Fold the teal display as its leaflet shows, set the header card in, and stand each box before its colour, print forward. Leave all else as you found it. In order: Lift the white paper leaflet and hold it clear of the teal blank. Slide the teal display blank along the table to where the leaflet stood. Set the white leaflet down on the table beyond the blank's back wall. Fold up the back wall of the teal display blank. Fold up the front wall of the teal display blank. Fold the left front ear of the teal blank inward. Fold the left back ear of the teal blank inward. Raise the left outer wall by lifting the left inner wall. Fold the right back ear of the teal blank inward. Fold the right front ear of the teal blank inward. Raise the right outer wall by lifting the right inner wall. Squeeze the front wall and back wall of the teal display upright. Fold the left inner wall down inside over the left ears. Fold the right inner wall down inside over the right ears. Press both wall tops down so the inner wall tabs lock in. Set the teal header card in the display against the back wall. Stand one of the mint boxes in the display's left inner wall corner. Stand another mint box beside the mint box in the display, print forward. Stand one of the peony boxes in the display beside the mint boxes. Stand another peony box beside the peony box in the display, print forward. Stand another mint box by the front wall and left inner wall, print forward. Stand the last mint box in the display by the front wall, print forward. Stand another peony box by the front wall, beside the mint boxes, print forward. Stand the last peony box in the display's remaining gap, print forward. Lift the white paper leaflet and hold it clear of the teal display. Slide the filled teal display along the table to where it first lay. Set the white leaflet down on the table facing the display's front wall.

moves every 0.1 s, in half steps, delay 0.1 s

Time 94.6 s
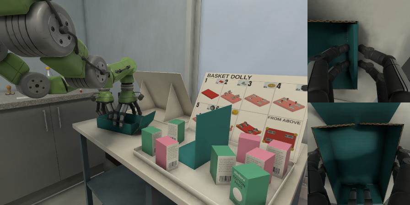C513 R468568453500600500451500413126t518423645i518577645m482577645r482423644e451506378 L436571471500600500413500549009t519503644i518478645m482478645r482503644e386519414

Rm500499501 Lt500490495i500516495r500484491
L500500497t500491497i500514496r500485493
L500502497t500492497m500512497
hold
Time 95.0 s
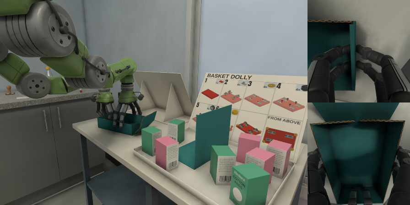C513 R468568453500600500451500413126t518423645i518577645m482577645r482423644e451506378 L436572472500600500413500549001t519499643i518482644m482482644r482499643e386519414

L500504497m500513496
L500510497i500514495
Rr500501501 L500512497
Rm500498500 L500516497
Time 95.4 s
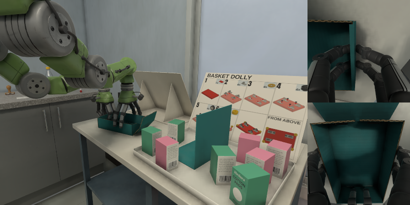C513 R468568453500600500451500413126t518423645i518577645m482577645r482422644e451505378 L436572472500600500413500549001t519499643i518482644m482482644r482499643e386519414

Rm500499500 L500518497
L500520497
Rm500501500 L500518497
Rr500502501 L500514497
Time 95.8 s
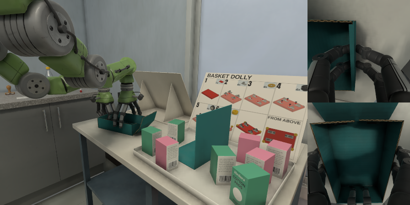C513 R468568453500600500451500413126t518423644i518577645m482576645r482422645e451505378 L436572472501600500413500549001t519499643i518482644m482482644r482499643e386519414

hold
Rr500503501
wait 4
R500500500
R502502501
hold
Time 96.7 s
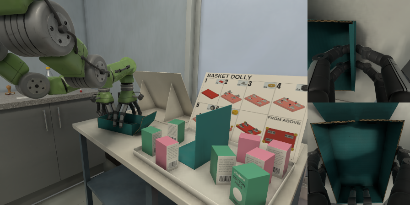C513 R468568453500600500451500413126t518423645i518577645m482577645r482423645e452505378 L436572472501600500413500549001t519499643i518482644m482482644r482499643e386519414

hold
Rt500499500r500501500 Lt500491495i500515494m500515494r500485491
Rt500494496i500507496m500507495r500494496 Lt500487492i500522490m500522491r500479486
Rt500493496i500509495m500508494r500492495 Lt500486492i500523490r500478486
Rt500495497i500506496m500507496 Lm500523490
Rm500503498r500497498
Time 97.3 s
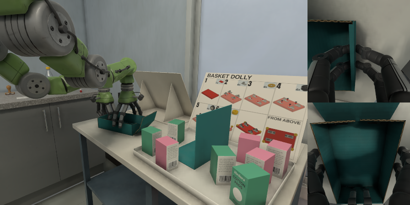C513 R468568453500600500451500413126t518416641i518584641m482584640r482417641e452505379 L436572472501600500413500549000t519498643i518482644m482482644r482498642e386519414

Rm500500501r500499500
R500498500m500499500
R505482496
R514460491
R520436487
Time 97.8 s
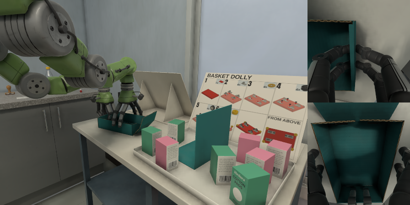C513 R469565453500600500451500413126t518416641i518584640m482584640r482416641e452505378 L436572472501600500413501549000t519498643i518482644m482482644r482498642e386519414

R521416488
R517422490
R512442494
R505468496
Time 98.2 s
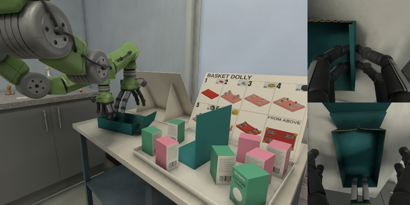C513 R473549451500600501451500413126t518416641i518584640m482584640r482416641e454501378 L436572472501600500413500549000t519498643i518482644m482482644r482498642e386519414

hold
hold
hold
R507500498500508500500t500502501m500501500r500503501
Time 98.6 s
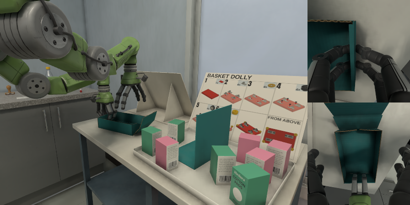C513 R473547451500600500451500413126t518416641i518584640m482584640r482416641e454500378 L436572472501600500413500549000t519498643i518482644m482482644r482498642e386519414

R513500492502518501500t500507505i500494504m500496504r500508505
R518500489500528503500t500512506i500489507m500490507r500512506
R524502485500536503500t500512504i500489506m500487506r500512504
R526500485500540503500t500509501i500488503m500485503r500512502
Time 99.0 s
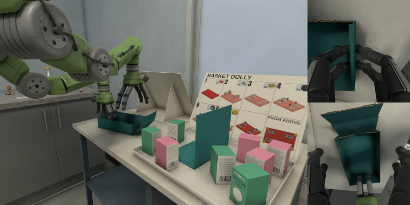C513 R477547448498600501435500424126t518427646i518576646m482576646r482427646e456501376 L436572472501600500413500549000t519498643i518482644m482482644r482498642e386519414

R529500484500542503500t500504500i500488501m500487501r500511500
R530500483500544503500i500488500m500489500r500512500
R529502482500546503500t500502500i500489500m500489500r500512500
R529502482500544503500t500506500i500489500m500489500r500512500
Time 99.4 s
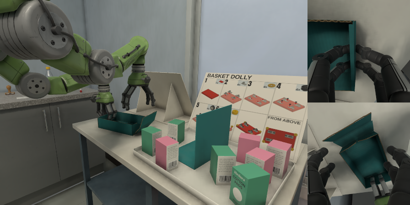C513 R483547445497600502413498450112t518432646i518560647m482560647r482442646e458503374 L436572472501600500413500549000t519498643i518482644m482482644r482498642e386519414

R530502483499544504500t500511500i500489500m500489500r500512500
R529500484499544504500t500511500i500489500m500489500r500512500
R529500484498544503500t500510500i500489500m500488500r500512500
R530502483498544503500t500509500i500488500m500488500r500512500
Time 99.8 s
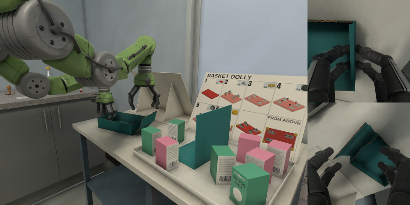C513 R490547441495600503402495482086t518445647i518547647m482546647r482457646e461504372 L436572472501600500413500549000t519498643i518482644m482482644r482498642e386519414

R530502483499544504500t500509500i500488500m500488500r500512500
R529502482499544504500t500510500i500488500m500488500r500510500 L498512496
R529500482498544503500t500510500i500490500m500495500r500505500
R530500483498544503500t500510500i500495500m500495500r500504500
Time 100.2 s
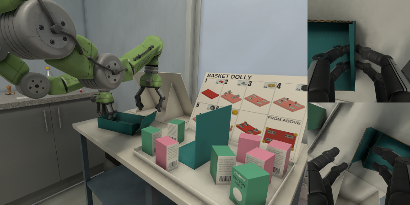C513 R496547437493600504402492517059t518458647i518533647m482533647r482469647e465505370 L436572472501600500413500549000t519498643i518482644m482482644r482498642e386519414

R530500483499544504500t500512500i500496500m500496500
R536504479500542507500t500502499i500496499m500496499r500504499
R540510477498536509500t500508498i500485496m500484496r500514496
R537520478501520508500t500504500i500499500m500499500r500500501
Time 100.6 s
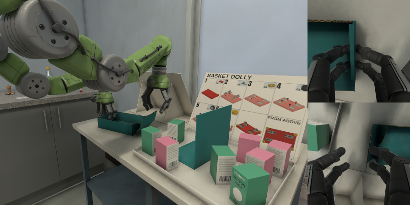C513 R504549433489599506412488546043t518467646i518525646m482526646r482475645e469506368 L436572472501600500413500549000t519498643i518482644m482482644r482498642e386519414

R532526481506506509500t500507500i500494499m500493499r500506499
R520534487506502509500t500501501i500507502m500507502r500493502
R506542495504500508500
R497544500504500505500m500506501
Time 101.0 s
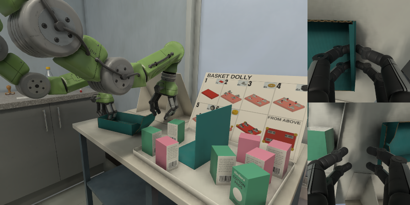C513 R508556431482598509415480549039t518471646i518527646m482527647r482473646e472508366 L436572472500600500413500549000t519498643i518482644m482482644r482498643e386519414

R491536506504500505500
R474520515504500505500
R458504523504500505500
R448492529504500505500
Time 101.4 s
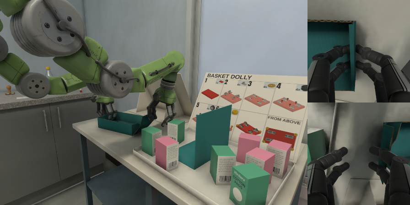C513 R503561434478597512416475548042t518471646i518529647m482529647r482471647e470510366 L436572472500600500413500549000t519498643i518482644m482482644r482498642e386519414

R446488529
R444486531500500497500
R444488531496500492500
R444500531491500486500
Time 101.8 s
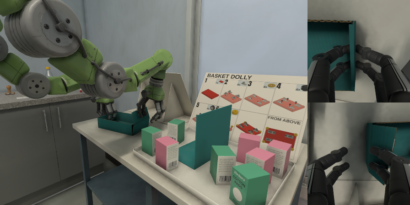C513 R491558441480597511416477548042t518471646i518529647m482529647r482471647e465510368 L436572472500600500413500549000t519498643i518482644m482482644r482498642e386519414

R447516530488500479500
R458530523488500476500
R472540514488500479500
R492542504491500486500i500503500
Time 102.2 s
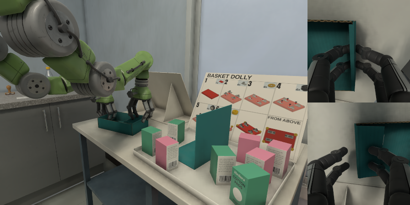C513 R482564446496600502413496550040t518471646i518528646m482529647r482471647e457510373 L436572472501600500413500549000t519498643i518482644m482482644r482498642e386519414

R508536496496500492500
R509520494
Ri500499500
Ri500499500
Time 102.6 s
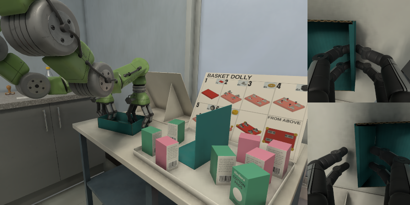C513 R483569445500600500413500550043t518471646i518530646m482529647r482471647e457511373 L436572472501600500413500549000t519498643i518482644m482482644r482498642e386519414

hold
hold
Rt500505500i500495500r500505500
R501504498
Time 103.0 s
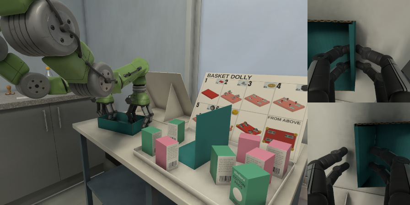C513 R483569445500600500413500550040t518472646i518528646m482529647r482472647e457511373 L436572472501600500413500549000t519498643i518482644m482482644r482498642e386519414

Rt500505500i500501500r500506500
R500504500t500505500r500505500
Rt500505500r500505500
R500504497t500505500r500505500
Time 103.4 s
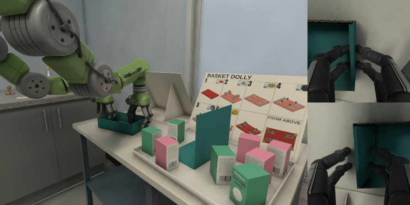C513 R483570445500600500413500550034t518479646i518529646m482529647r482479647e457511373 L436572472501600500413500549000t519498643i518482644m482482644r482498642e386519414

R500504497t500505500r500505500
R501504498t500504500r500506500
R500504500t500504500r500506500
R500504500t500504500r500506500
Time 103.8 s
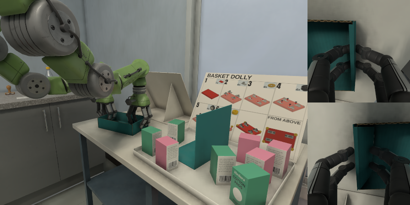C513 R483570445500600500413499550028t518485646i518529646m482529647r482485647e457511373 L436572472501600500413500549000t519498643i518482644m482482644r482498642e386519414

R501504498t500504500r500506500
R501504498t500504500r500506500
Rt500505500r500501499
R498504499t500502500
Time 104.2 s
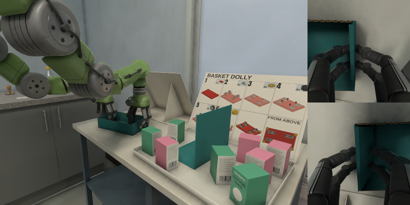C513 R483571445500600500413500550024t518490647i518530646m482530647r482490647e457511373 L436572472501600500413500549000t519498643i518482644m482482644r482498642e386519414

Rt500504498i500491498m500490498r500510496
R500504500t500510495i500482495m500481495r500519492
R500504500t500515492i500477492m500476492r500524488
R497504500i500485495m500484494
